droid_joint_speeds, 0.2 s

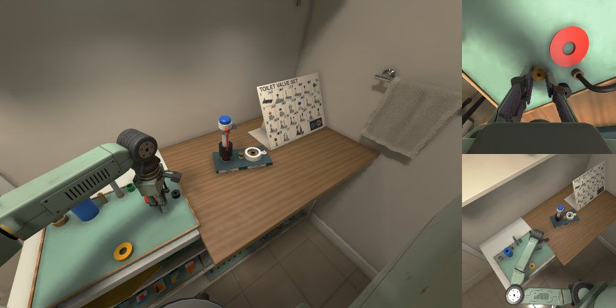R joints -56 98 85 120 81 90 55, 645 -29 834, 0 0 -100, 88 -47 0, 24. Torso joints 604. Base. Camera 229 -44 1343, 65 -40 -64, -52 -85 0

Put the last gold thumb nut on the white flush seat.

[0.08, 0.11, -0.16, 0.01, -0.18, 0.08, -0.15, 0.83, 0.000, 0.000, 0.000, 0.00]
